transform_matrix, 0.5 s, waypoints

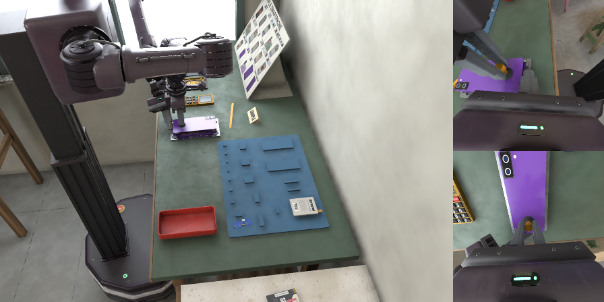R 288 18 61, -1 -3 -100, -15 -99 3, 16. L 243 30 25, 6 -80 -60, -95 15 -29, 0. Base. Camera 209 -1009 947, 16 67 -72, 97 -26 -2
right matrix: 0.988 -0.151 -0.006 0.288 -0.151 -0.988 -0.026 0.018 -0.002 0.026 -1.000 0.061; gripper: 0.016
left matrix: -0.321 -0.945 0.057 0.243 -0.583 0.150 -0.799 0.030 0.747 -0.289 -0.599 0.025; gripper: 0.000
base: 0.000 0.000 0.000

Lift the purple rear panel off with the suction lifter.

right matrix: 0.988 -0.155 -0.006 0.344 -0.155 -0.988 -0.026 -0.042 -0.002 0.027 -1.000 0.072; gripper: 0.000
left matrix: -0.304 -0.951 0.050 0.243 -0.589 0.146 -0.795 0.067 0.749 -0.272 -0.605 0.049; gripper: 0.020
